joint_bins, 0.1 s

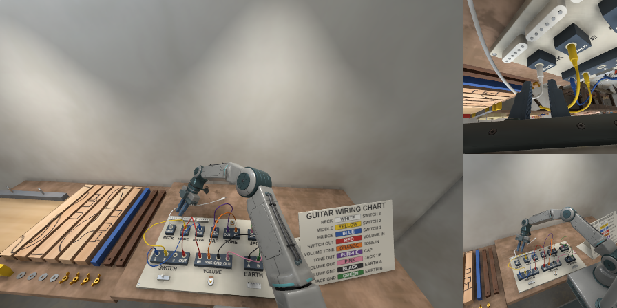R joints -13 66 37 65 11 66 -106, 511 445 106, -50 48 -72, -71 -70 3, 21. Torso joints 586. Base. Camera 14 155 769, 85 5 -53, 6 -100 0

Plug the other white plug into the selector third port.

123 124 122 122 122 136 137 49 128 128 128 128
